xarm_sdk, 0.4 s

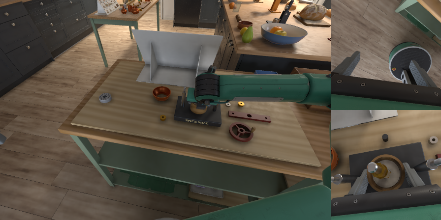R 570 -262 77, 53 -23 -82, -40 -92 0, 73. L 436 419 191, 0 0 -100, 0 -100 0, 110. Base. Camera 133 -16 527, 68 -15 -72, -21 -98 0
right.set_servo_cartesian([569.9, -261.7, 77.3, -179.9, -35.3, -23.6])
right.set_gripper_position(562)
left.set_servo_cartesian([435.8, 419.4, 191.0, -180.0, 0.1, 0.0])
left.set_gripper_position(850)
base.move(0.0, 0.0, 0.0)

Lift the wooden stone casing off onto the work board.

right.set_servo_cartesian([569.7, -261.5, 115.4, -179.9, -35.3, -23.6])
right.set_gripper_position(486)
left.set_servo_cartesian([435.9, 419.5, 190.9, -180.0, 0.0, 0.0])
base.move(0.0, 0.1, 0.0)
